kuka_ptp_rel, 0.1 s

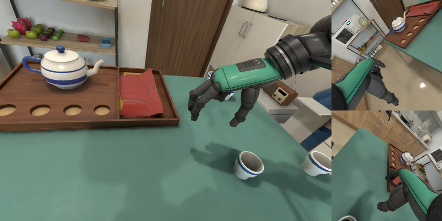R joints 118 103 -69 132 122 -75 -25, 405 -283 122, 2 0 -100, 55 84 1, 73, tips 15 3 125, 24 91 126, 7 91 125, -10 40 66, -22 39 60. L joints 48 72 14 107 92 -95 -10, 510 391 152, 1 -1 -100, -86 50 -1, 69, tips 15 11 123, 15 -103 124, 6 -44 75, -10 -40 66, -21 -39 59. Torso joints 66. Base. Head -29 20. Camera 256 -45 324, 62 -45 -64, -44 -88 19

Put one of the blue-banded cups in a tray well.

R: PTP_REL {A1 0.39, A2 4.71, A3 -0.77, A4 0.31, A5 2.41, A6 -2.77, A7 -6.54}
L: GRIP(69.4)
